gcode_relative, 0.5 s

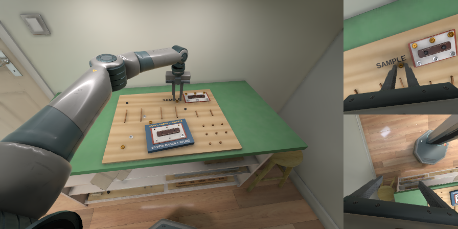R 347 -493 318, 0 0 -100, 0 100 0, 128. L 780 126 38, -1 0 -100, 18 -98 0, 28. Base. Head 12 44. Camera 135 16 544, 70 16 -70, 22 -98 0

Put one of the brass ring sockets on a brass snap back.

T2 G91 G1 X-0.1 Y0.0 Z-6.7
